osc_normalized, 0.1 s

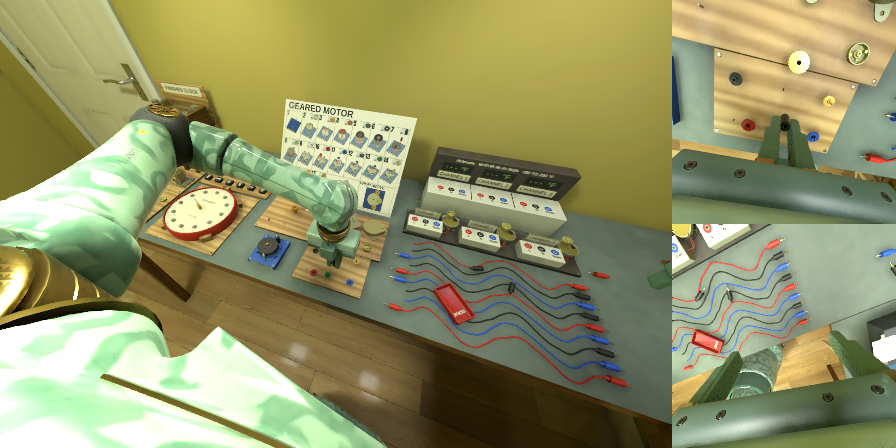R 519 -356 232, 0 0 -100, 0 -100 0, 110. L 414 195 40, 0 0 -100, 17 -98 0, 11. Base. Camera 149 38 529, 58 33 -74, 49 -87 0

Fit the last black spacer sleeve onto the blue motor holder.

[0.000, 0.000, 0.000, 0.000, 0.000, 0.000, -1.00, -0.049, 0.112, 0.040, 0.000, 0.000, 0.000, 1.00, 0.000, 0.000, 0.000]
